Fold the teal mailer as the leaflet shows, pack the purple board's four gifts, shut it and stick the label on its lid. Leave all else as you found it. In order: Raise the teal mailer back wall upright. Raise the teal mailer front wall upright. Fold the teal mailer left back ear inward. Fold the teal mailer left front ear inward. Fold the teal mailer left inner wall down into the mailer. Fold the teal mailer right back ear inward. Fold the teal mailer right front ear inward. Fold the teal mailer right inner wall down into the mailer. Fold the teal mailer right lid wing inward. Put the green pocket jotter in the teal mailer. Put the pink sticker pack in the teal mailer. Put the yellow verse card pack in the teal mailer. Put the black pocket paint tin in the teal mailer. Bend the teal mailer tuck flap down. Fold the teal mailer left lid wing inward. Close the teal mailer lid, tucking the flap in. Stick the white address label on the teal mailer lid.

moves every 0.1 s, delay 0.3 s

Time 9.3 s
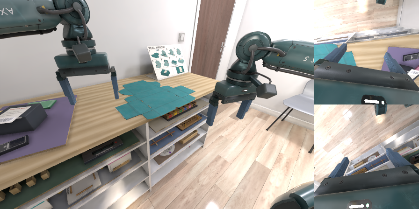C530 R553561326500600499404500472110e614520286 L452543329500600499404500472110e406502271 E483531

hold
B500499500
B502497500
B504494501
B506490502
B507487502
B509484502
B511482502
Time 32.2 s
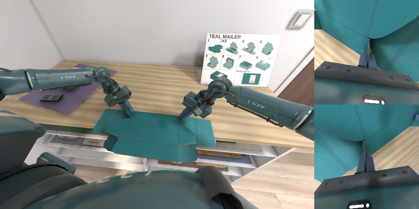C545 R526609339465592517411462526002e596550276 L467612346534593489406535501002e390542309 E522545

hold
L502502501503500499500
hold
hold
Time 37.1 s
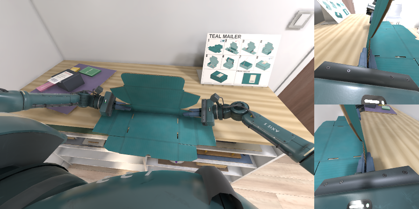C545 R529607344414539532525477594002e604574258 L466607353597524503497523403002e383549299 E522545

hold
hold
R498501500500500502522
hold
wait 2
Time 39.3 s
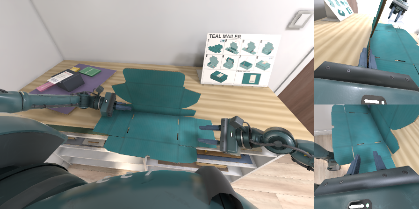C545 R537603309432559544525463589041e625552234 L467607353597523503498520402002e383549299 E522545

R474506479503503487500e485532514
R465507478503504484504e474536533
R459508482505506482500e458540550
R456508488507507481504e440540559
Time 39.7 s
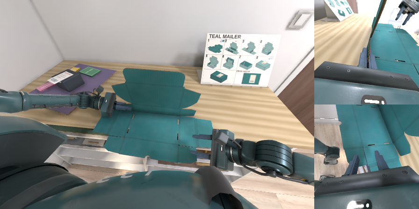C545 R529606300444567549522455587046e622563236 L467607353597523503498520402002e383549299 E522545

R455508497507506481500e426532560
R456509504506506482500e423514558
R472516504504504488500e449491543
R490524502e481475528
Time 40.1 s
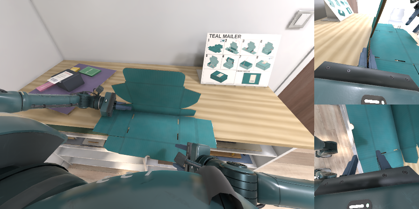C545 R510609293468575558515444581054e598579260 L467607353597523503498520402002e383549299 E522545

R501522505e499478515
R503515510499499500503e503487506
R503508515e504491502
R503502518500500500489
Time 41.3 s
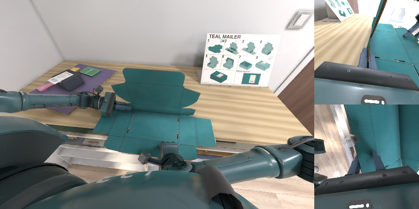C545 R502617302482575564510437577032e586568276 L467607354597523503498521402002e383549299 E522545

R499488506498500500490
R500489507499500500490
R500492508499499500492
R500494508498499500495 L502499498499502499500
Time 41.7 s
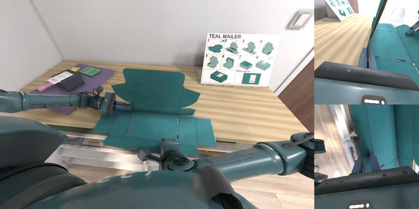C545 R502613303482576563510438578019e586566276 L467607354597524504499521402002e383549299 E522545

R500495508490500501500 L499499501495506501500
R501494508480500503500 L495499503489510502528
R501494509474500503500 L497499504486508502500e512501516
R502494509473500503500 L498499505487504502530
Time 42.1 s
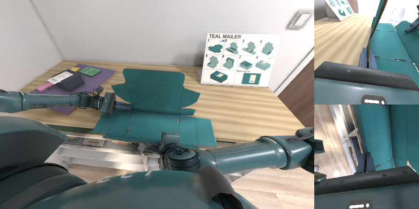C545 R502609306482576562510439578003e587563277 L466607353597524503498520402002e383549299 E522545

R501494509473500503500 L492497505491503501500
R501494508475500503500 L482496504496503500500
R501497506480500503500 L472493505500503500500
R501500504486500502500 L466491506500503500510
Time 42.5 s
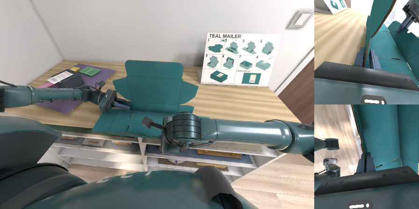C545 R503605310478593529512473595003e588557279 L465606355596526487487501401027e388549305 E522545

R500501502492500501500 L469491506500502500500
R500503501495500500500 L476493508500502499505
R500504501 L487498520499499496500
R501504500 L497504535498495492500
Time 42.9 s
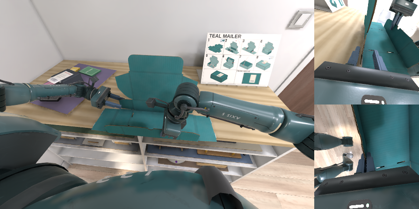C545 R503604313474597504512499599003e585556280 L452603358595526483482500402044e387549305 E522545

R501504500 L501506540498493490500
L502504526
L501502508500498498500
L500500501
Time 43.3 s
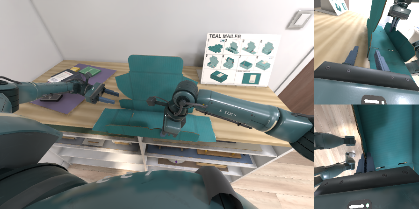C545 R503605313474597502512501599003e585557280 L447603369597518486486500401048e397556313 E522545

hold
L503501500
L518503497
L531505494e497494499
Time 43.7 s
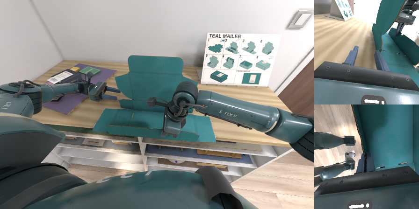C545 R503605313474597502512501599003e585557280 L447603373598514489489500401048e400558314 E522545

L524505486
L510504479
L500502477
L498500480
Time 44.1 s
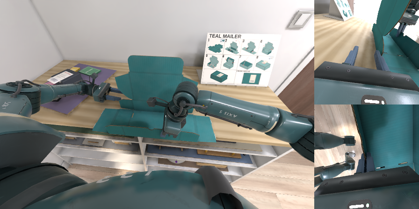C545 R503606313474597502512501599003e585557280 L456605371598514489488500401048e398557313 E522545

L501500482
L506500482
L512500484
L516500487
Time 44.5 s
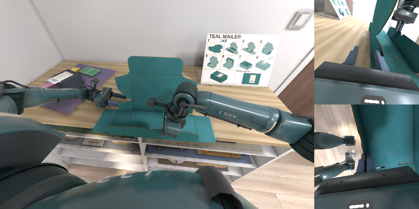C545 R503606313474597502512501599003e585557280 L457606362598514489489500401048e390554307 E522545

L519500492
L520500496501500499497
L520500498
L518500500500500500490
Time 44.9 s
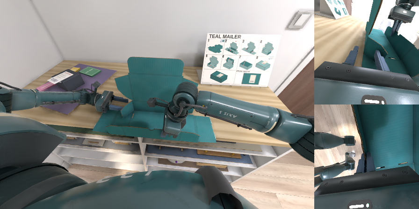C545 R503606313474597502512501599003e585557280 L461606356598514489489499401048e388552305 E522545

L516500501
L515500502500500500481
L513500501
R499500500 L510500500500500500473
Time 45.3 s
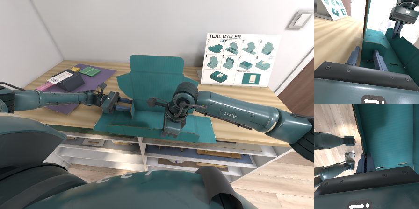C545 R503606313474597502512501599003e585557280 L470606355598514489489500401035e390554306 E522545

L507500501
L506500501
R498500501500499501500
hold
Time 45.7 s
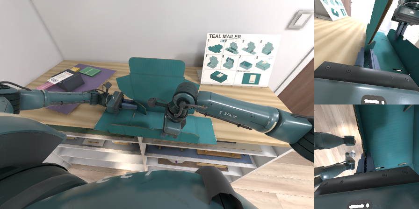C545 R504606313475597502512502599003e585557280 L475606355598514489489500401009e391554307 E522545

hold
L503500499500499500513
L501500496
L496500495499499500519
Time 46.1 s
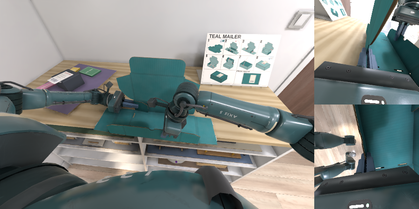C545 R504606312475597501512502599003e585557280 L475606356598514488488500401005e392555308 E522545

L489500494
L485500495500499500507
L482500497e493493494
L480500499
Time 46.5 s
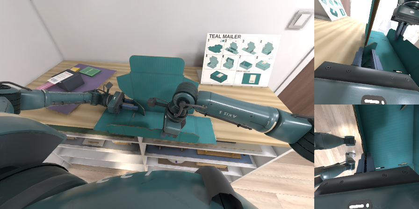C545 R503606313474597502512502599003e585557280 L475606354598514488488500401030e390554307 E522545

L477500503
L474500503497499502466
L468494490485492508500
L463487475472485514500
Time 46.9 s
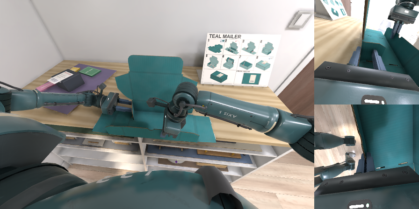C545 R503606313474597502511501599003e585557280 L466606353598514489489500401034e388552304 E522545

L464485464466482516500
L468487460464481517500
L475491457464481517500
L480494453465481517500
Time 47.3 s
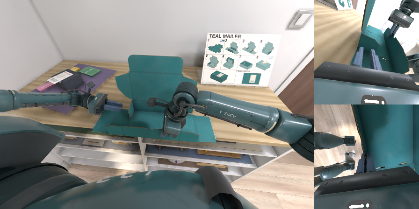C545 R503606313474597502511501599003e585557280 L454603348597523496502478403016e379544294 E522545

L491501451464481517500
L503509454464481517500e502471481
L516518469467482515500e504484506
L525523486470484514500e504499527
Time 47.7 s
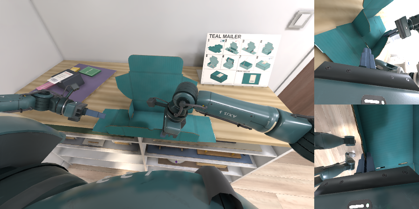C545 R503606313474597502511501599003e585557280 L441599327586552504543434438000e370526266 E522545

L524520504477488510500e504512534
L515509524489494505500
L510501533497498501500
L513499529
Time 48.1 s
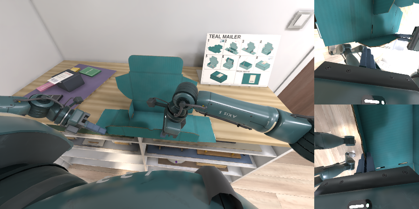C545 R503606313474597502511501599003e585557280 L448606315573568495567428482000e372522270 E522545

L520499522
L526500515
L528500508
L526499502
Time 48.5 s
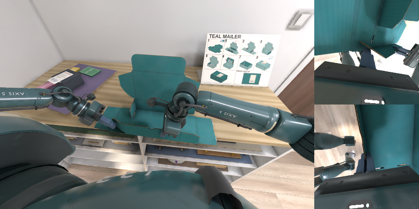C545 R503606313474597502512501599003e585557280 L454608326570571492570429492000e373531281 E522545

L524499496
L523500491
L519500487
L514500484
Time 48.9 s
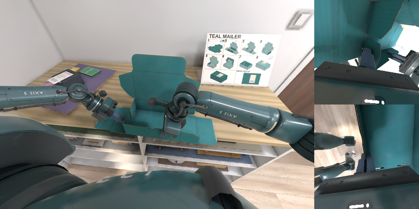C545 R503606313474597502512501599003e585557280 L465608330570571492571430492000e376539288 E522545

L510500484500500499500
L506501487
L503501492
hold
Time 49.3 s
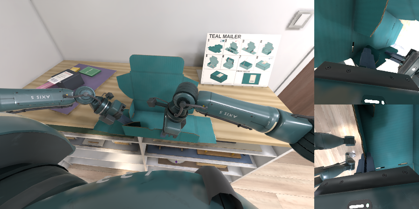C545 R503606313474597502512501599003e585557280 L473608325570571492571430492000e377542290 E522545

L493500508
L481500524
L472499527
L466500517
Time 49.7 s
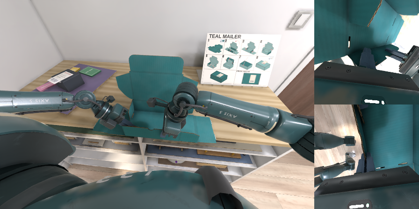C545 R503606313474597502512501599003e585558280 L475608321570571492570429492000e376541289 E522545

L473500506
L487500501
L497500500500500501500
hold
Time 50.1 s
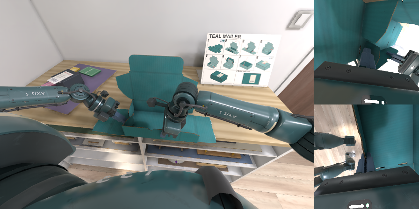C545 R503606313474597502512501599003e585557280 L464608330571570492570429492000e375538287 E522545

hold
hold
hold
hold
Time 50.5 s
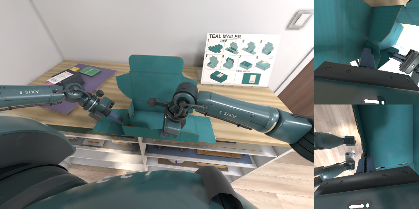C545 R503606313474597502512501599003e585557280 L461608330570571492570429492000e375536286 E522545

L500501500
hold
hold
Re499500500 Le499504498
hold
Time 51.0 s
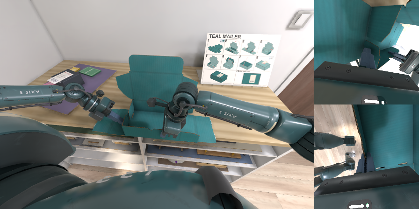C545 R503606313474597502512501599003e585557280 L461608330570571492570429492000e375537286 E522545

R500500500
hold
hold
hold
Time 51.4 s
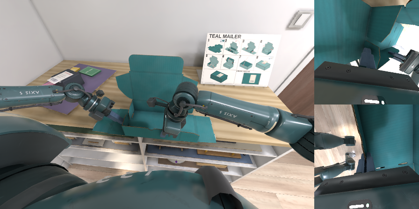C545 R503606313474597502512501599003e585557280 L461608330570571492570429492000e375537286 E522545

L482492500503496499500
L464484499506493499500
L455484495508493500500
L456489494508493500500
L455495493508492499500
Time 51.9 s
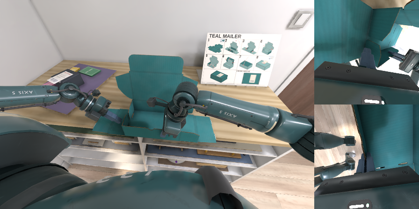C545 R503606313474597502512502599003e585557280 L456606330571570497570429493000e374535283 E522545

L456501492508492499500
L457510490507493499500e498498466
L461519489507493499500e498507471
L470530491508493499500e497514479
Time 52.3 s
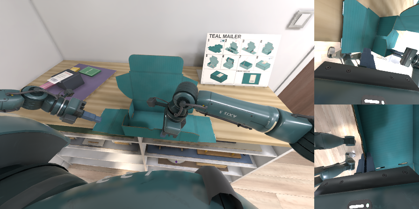C545 R503606313474597502512501599003e585557280 L433602327571569517570429492000e370522261 E522545

L481537493507493500500e497521489
L495536498504496500500e497520502
L507529502
L516519503
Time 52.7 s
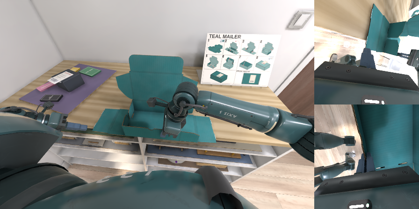C545 R503606313474597502512501599003e585558280 L421612324570565530570429492000e370526252 E522545

L520507502
L514491501
L506478501
L505473503
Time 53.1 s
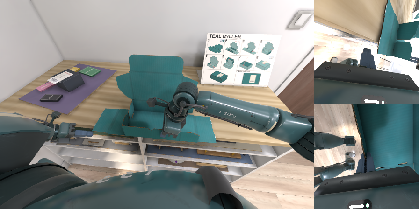C545 R503606313474597502512501599003e585557280 L426623325569564533570429492000e369533257 E522545

L507474507500500500510
L509478518500500500507
L510482527500500500514
L510486531
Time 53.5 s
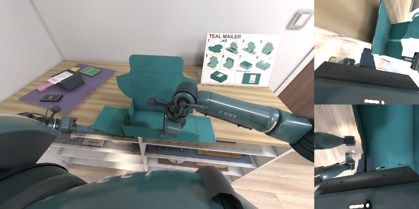C545 R503606313474597502512501599003e585557280 L428614326569565533570429492000e369528256 E522545

L511487531500500498519
R500501499499499500490 L515483523500500493500
R500501499 L519480513499500488518
L521481507499499488500
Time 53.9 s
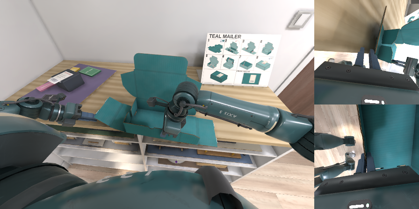C545 R503606313474597502513501599004e585557280 L433605338569564533570429493024e370526264 E522545

L523486504500499491519
L525489501
L526492500500500499518
L529494499500500501500
